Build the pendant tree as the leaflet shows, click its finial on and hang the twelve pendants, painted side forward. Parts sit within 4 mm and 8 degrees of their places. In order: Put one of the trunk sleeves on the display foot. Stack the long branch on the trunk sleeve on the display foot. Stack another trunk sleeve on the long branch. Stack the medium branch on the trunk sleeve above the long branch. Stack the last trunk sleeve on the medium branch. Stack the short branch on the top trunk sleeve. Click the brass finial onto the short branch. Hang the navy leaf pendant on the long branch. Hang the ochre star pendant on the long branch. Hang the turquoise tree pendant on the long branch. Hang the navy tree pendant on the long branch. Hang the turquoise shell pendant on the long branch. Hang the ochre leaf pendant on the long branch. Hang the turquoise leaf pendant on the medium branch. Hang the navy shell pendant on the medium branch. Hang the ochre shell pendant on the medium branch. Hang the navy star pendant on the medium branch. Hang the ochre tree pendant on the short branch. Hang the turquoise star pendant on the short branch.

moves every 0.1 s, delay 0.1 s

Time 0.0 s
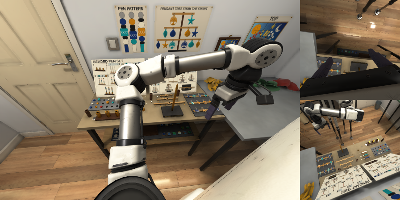C541 R571580318501600500409501458110e484546327

hold
R498499501499498500500
R495499503498494499500
R490497505497488498500
R486496507497483497500
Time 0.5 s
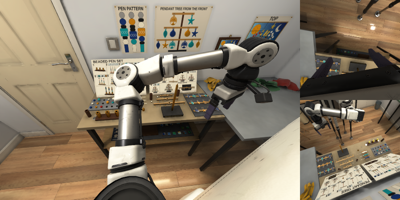C541 R569579319502600498414501450110e481546327

R484495508496481497500
R484496508496481497500
R485496508496481496500
R485496508496480496500
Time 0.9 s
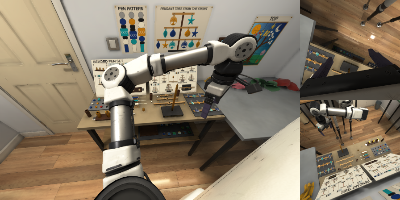C541 R563578322507600494428501430110e474546326

R484495509496480496500
R484495509497481495500
R484495509497481495500
R484495510497480495500
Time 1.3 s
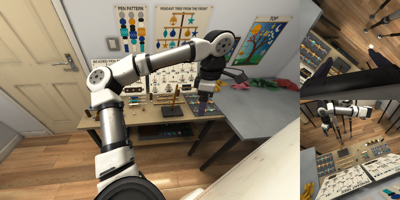C541 R556576326516598492451501413110e463547323

R484495510498481495500
R484495510499481495500
R485495510499481495500
R485496510499480494500
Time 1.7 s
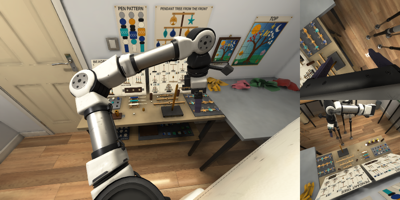C541 R549573331526596496481501402110e450547317

R485496510499480494500
R485495510500481494500
R485495511500481495500
R484495511501481495500
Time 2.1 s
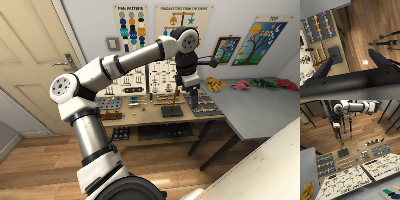C541 R543571335535594504509501400110e440547311

R483495512501480495500
R483495511501481494500
R483495512502481495500
R483495512503481495500
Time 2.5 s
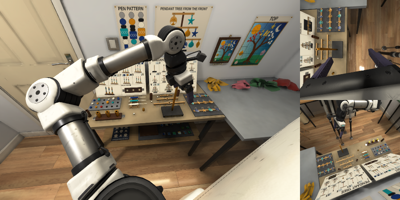C541 R537570340539591514533500406110e434547305

R483495511503480495500e485498482
R483494511503480495500e488507490
R484495512503481496500e489509493
R483495512504481496500e490502488
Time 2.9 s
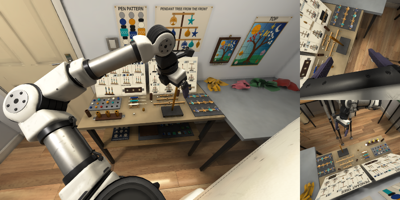C541 R530567345539587529559500419110e428547298

R482495512504480496500
R481494512504480496500
R481495512504481497500e492498488
R481495512505481497500e494505495
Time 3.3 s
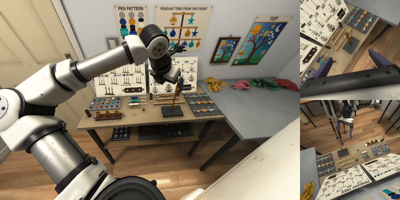C541 R521565351533583546581500441110e423546291

R481495512505481497500e495501493
R480495512505480498500e496496491
R481494511506480498500e498500497
R481494511506481499500e500500499
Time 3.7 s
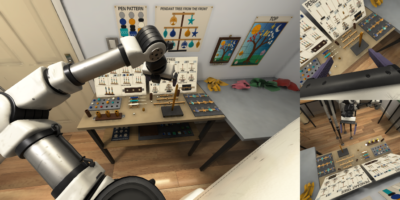C541 R513562356521578560594500467110e421546289

R480495511506481499500e501500501
R480495510505480499500e502500504
R481495510505482499500e503497502
R483496509505484500500e503491497
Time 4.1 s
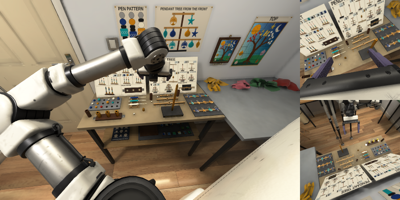C541 R506561359507573568600500491110e421547290

R486496507504487501500e503492498
R491497504503491501500e503498503
R495498503e502502505
hold
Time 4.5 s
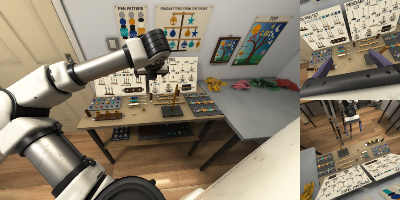C541 R501559362495570572600500507110e423545290

R500500500500499500500
hold
R500500500500500500500
hold
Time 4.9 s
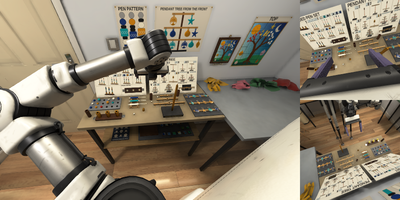C541 R501559362494570572600500508110e423545290

hold
hold
R501506505500504500460
R501513511500507500460
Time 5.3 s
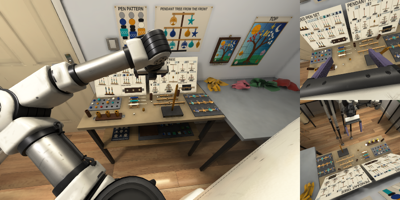C541 R501559362495569572600500507110e423545290

R501527521500509500460
R501538528499510500500
R501545532499510500460
R501546532500510499463
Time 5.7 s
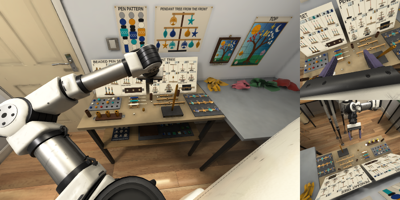C541 R501574374505570571600500492067e420557294

R501547532500510499500
R500547531500510500500
R500547530500511500500
R500547530500511500500
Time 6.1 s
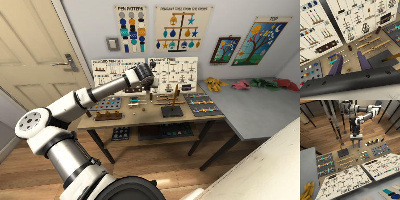C541 R502594387516571569597500478044e419571297

R500547530500511500500
R500547529500511500500
R499542526500511500500
R499536522500509499500
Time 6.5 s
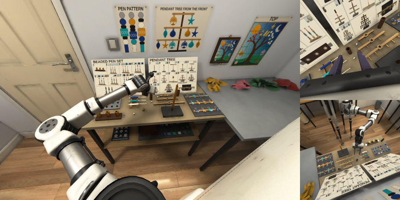C541 R502613399526571565593500463044e420583300

R499525516500506499500
R499516510500504500500
hold
R500502501
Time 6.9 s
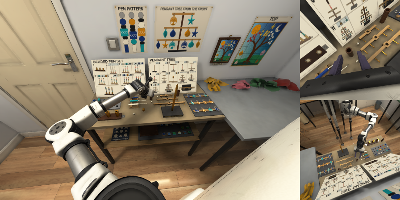C541 R501620403531571563590500456044e421588301

hold
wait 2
R501503502
R502506505
R504511509
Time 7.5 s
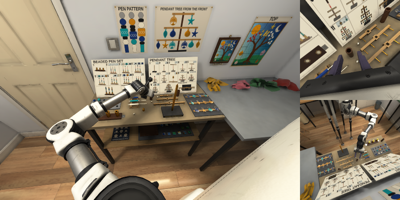C541 R502622404531571563590500457044e422589302

R505513512
R505515513
R505514512501500500500
R503511509
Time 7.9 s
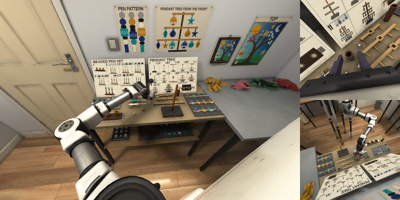C541 R504627409531571563590500457044e424591304

R502507506
R502503503
R501501501
hold
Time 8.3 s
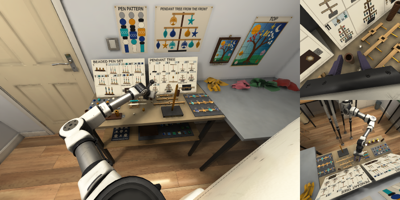C541 R505629411531571564590500457044e426593306

R499500500500500500460
R500500500500500500460
R500500500500500500460
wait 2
R500500500500500500471
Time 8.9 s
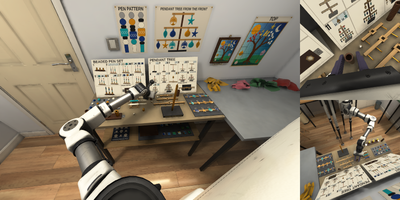C541 R505629411531571564590500456029e426593306

hold
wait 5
R498493497
R498485494500501500500
R501475491500505500500
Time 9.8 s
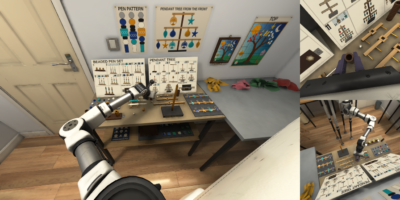C541 R504627410531571564590500457022e425591305

R507469488500510500500
R513463486500515500500
R519460485499518500500
R525458485499520500500
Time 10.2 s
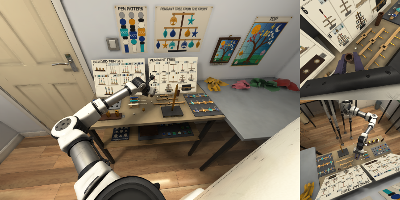C541 R508614405540571558582501443022e424585305

R528458485500520499500
R530457484500520499500
R532457484500519500500
R534457484500519500500
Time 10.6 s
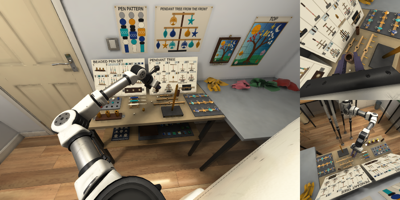C541 R519596398555571544562500422022e428579309

R534458484500519500500
R533459483500520500500
R532461483500520500500
R530465483499519500500
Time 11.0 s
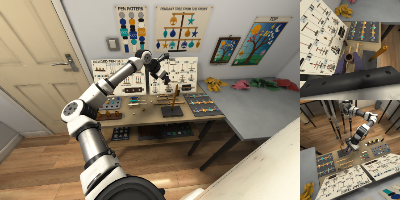C541 R533579391565571527538500407022e438572317

R526470483499518500500
R519477484500516500500
R512485487500513500500
R507492491500509500500
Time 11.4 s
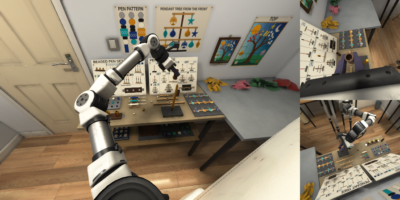C541 R543567384570571510514500401022e446568322

R503496495500505500500
hold
R500500499
hold
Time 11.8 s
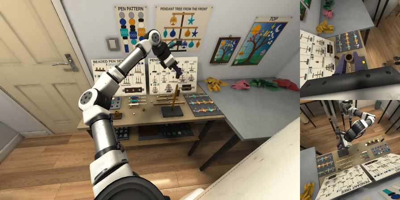C541 R544566382570571505507500400022e447568322

hold
hold
R500501496
R499502490
R498502484
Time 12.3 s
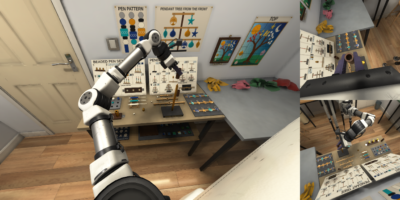C541 R544566381570571505508500400022e446568322

R497503480
R497504481
R497506485
R499509491
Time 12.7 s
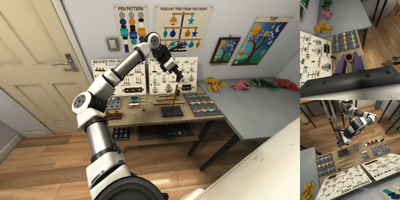C541 R543567373570571506508500400022e441570319

R500512497
R500515500
R500518500
R500524500
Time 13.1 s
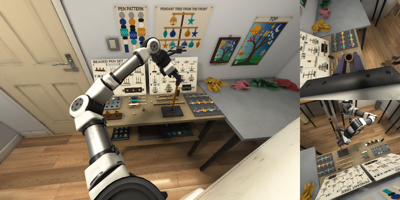C541 R543572372570571505508500400022e439574318

R500532500e495522498
R500537500
R500541500
R500542500
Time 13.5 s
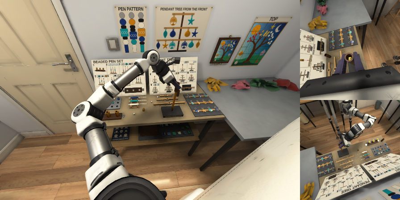C541 R543586372570571506508500400022e437583317

R500542500
R500542500
R500542500
R500542500
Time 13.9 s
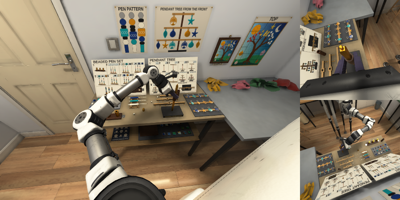C541 R543604372570571506508500400022e435593314

R500541500
R500536500
R500530500
R500520500
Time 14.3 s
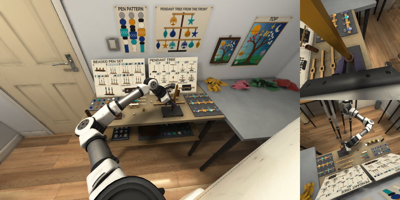C541 R543619372570571506508500400022e434600312

R500510499500501500500
R500503500
hold
R500500500
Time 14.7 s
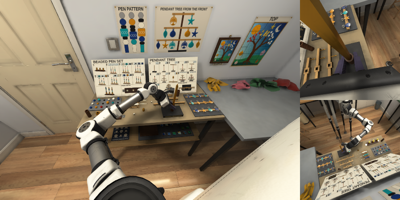C541 R543624372570571505507500400022e434603311

hold
hold
R500500500500500500514
hold
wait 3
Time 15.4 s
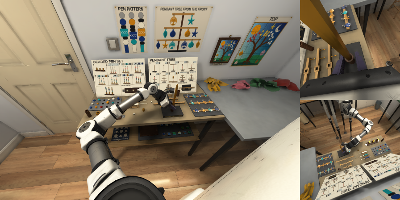C541 R543624372570571505507500400036e434603311

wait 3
R495494500
R489489500
R480483501
R476483506
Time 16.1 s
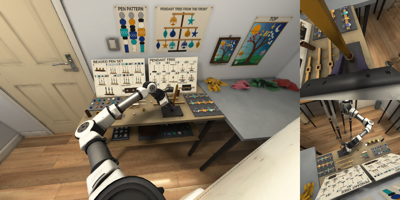C541 R540621372570571505507500400036e432601310

R478492525
R485506543
R500517547
R512521540
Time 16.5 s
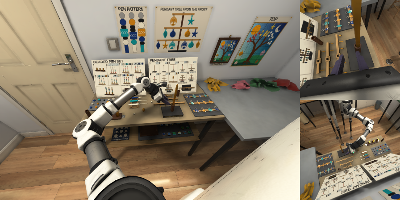C541 R532620384570571505507500400036e437600314

R515517527
R511511517
R506505508
hold
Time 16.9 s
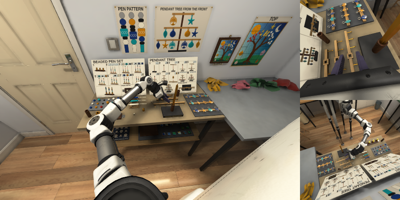C541 R537626394570571505507500400036e443601319

R501501500
hold
hold
hold
R501503500
